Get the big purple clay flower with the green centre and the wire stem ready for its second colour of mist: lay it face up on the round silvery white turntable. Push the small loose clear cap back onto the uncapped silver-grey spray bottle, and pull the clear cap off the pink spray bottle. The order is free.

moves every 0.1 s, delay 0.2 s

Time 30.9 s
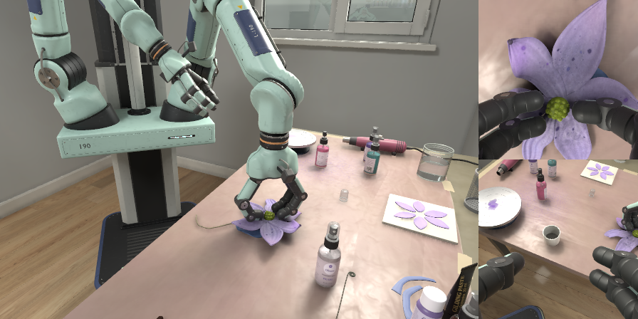C525 R479557469569572491488500401080t500448676i515550678m485550678e369445488 L518606398500600500407500464027t500526659i515476660m485476660e483485462

Lt500496500i500505500m500505500
Lt500496500i500505500m500505500
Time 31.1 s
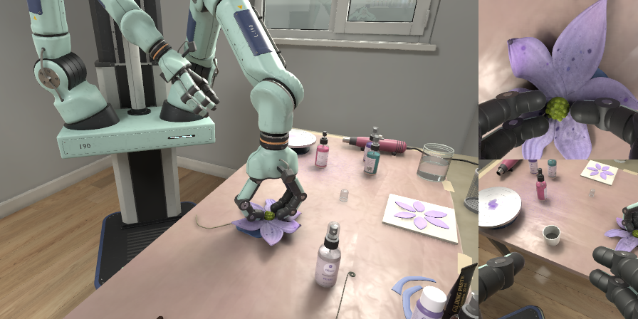C525 R479557469569572491488500401080t500448676i515550678m485550678e369445488 L518606398500600500407500464022t500524659i515479660m485480660e483485462

Lt500496500i500505500m500505500
Lt500500499i500501499m500501499
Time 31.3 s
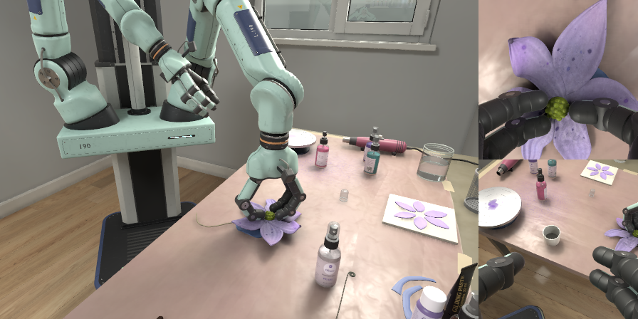C525 R479557469569572491488500401080t500448676i515550678m485550678e369445488 L518606398500600500407500464019t500522659i515481660m485482660e483485462

L499501500t500497497i500503498m500503498
Lt500495496i500505497m500505497
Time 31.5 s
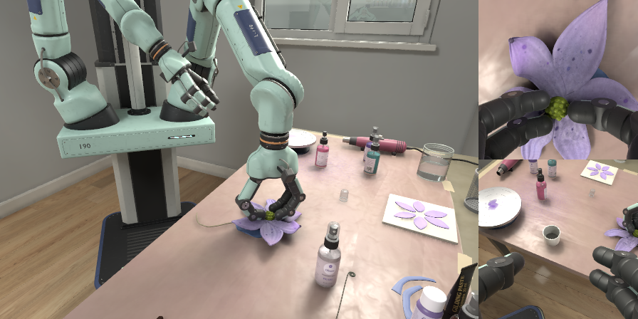C525 R479557469569572491488500401080t500448676i515550678m485550678e369445488 L518606398500600500407500464016t500521659i515483661m485483661e483485462

Lt500494496m500505497
Lt500493497i500506497m500506497
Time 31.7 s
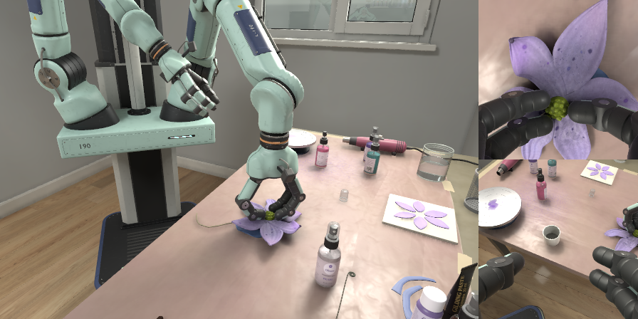C525 R479557469569572491488500401080t500448676i515550678m485550678e369445488 L518606398500600500407500464016t500522659i515483660m485483660e483485462

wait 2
L500490500
L501480502
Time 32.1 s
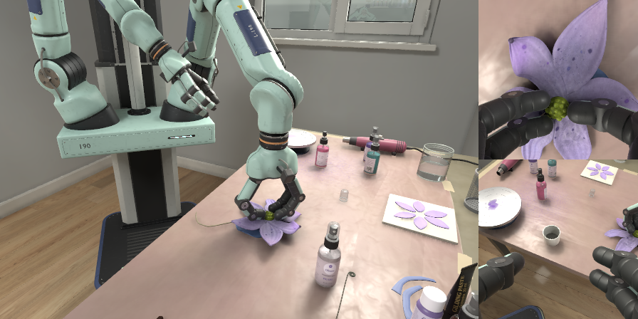C525 R479557469569572491488500401080t500448676i515550678m485550678e369445488 L517606398500600500407500464016t500521658i515483660m485483660e483485462

L502471508500499500500
L504468516
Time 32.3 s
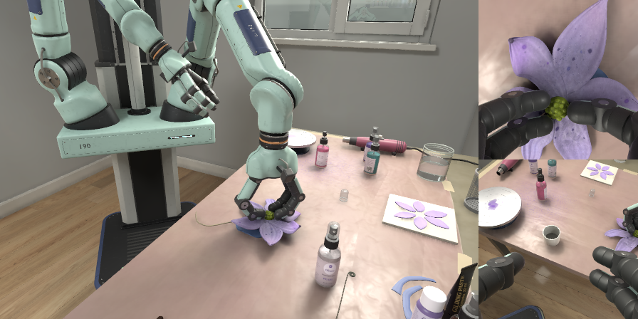C525 R479557469569572491488500401080t500448676i515550678m485550678e369445488 L517605398500600500407500464016t500521658i515483660m485483660e483484462

L507464523500499500500
L507461528500499500500
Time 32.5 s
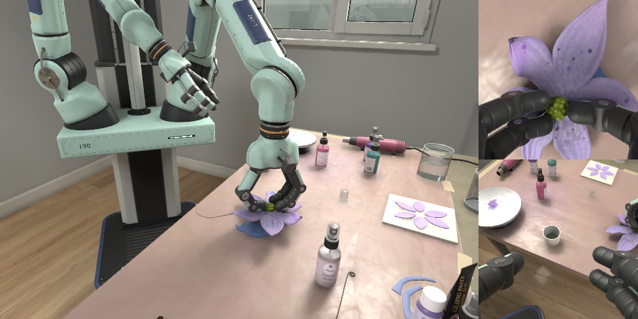C525 R479557469569572491488500401080t500448676i515550678m485550678e369445488 L518599400500600500407500464016t500521658i515483660m485483660e482480465

L508460530501499500500
L508461531501498500500
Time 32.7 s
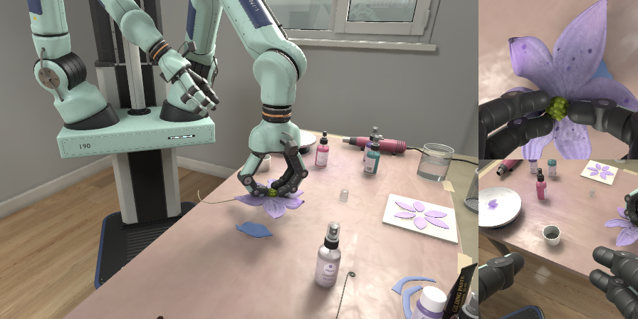C525 R479557469569572491488500401080t500448676i515550678m485550678e369445488 L519591404500600499407500463016t500521658i515483660m485483660e482474470

L510466535
L511470540501499500500
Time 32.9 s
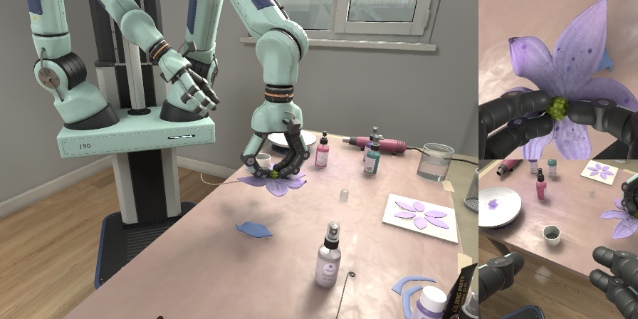C525 R479557469569572491488500401080t500448676i515550678m485550678e369445488 L521581412500600499407500462016t500521658i515483660m485483660e483465481

L512477544501499500500
L513483546501498500500
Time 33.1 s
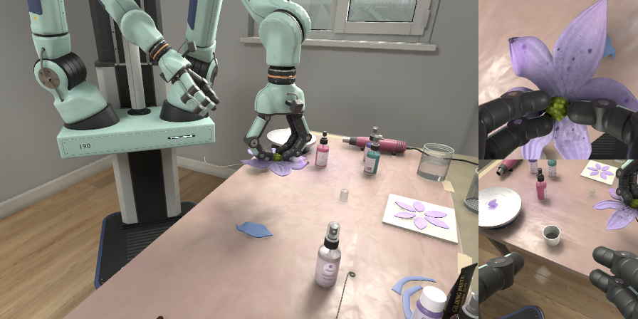C525 R479557469569572491488500401080t500448676i515550678m485550678e369445488 L523575418500600499408500461016t500521658i515483660m485483660e483462485

L513491548
L513495549501499500500
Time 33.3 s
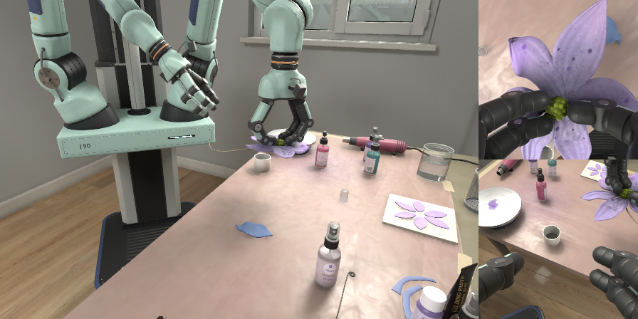C525 R479557469569572491488500401080t500448676i515550678m485550678e369445488 L525570427500600499408500460016t500521658i515483660m485483660e484457494

L514498549501499500500
L514500549
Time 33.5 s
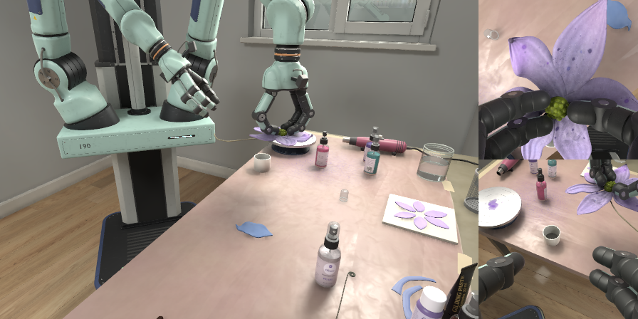C525 R479557469569572491488500401080t500448676i515550678m485550678e369445488 L528568440500600499409500459016t500521658i515483660m485483660e488452507

L513500549502499500500
L513500549501498500500
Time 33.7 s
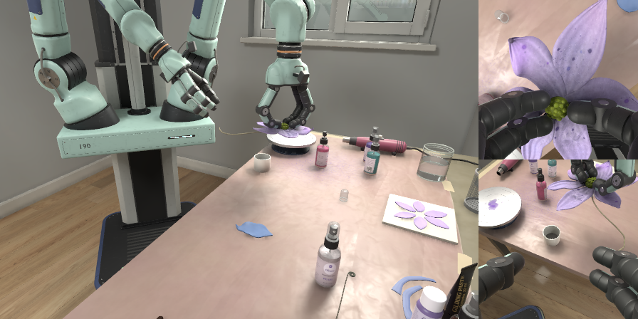C525 R479557469569572491488500401080t500448676i515550678m485550678e369445488 L530567448500600499409500459016t500521658i515483660m485483660e489450511

L514500549501498500500t500494498i500507497m500507497
L514500549
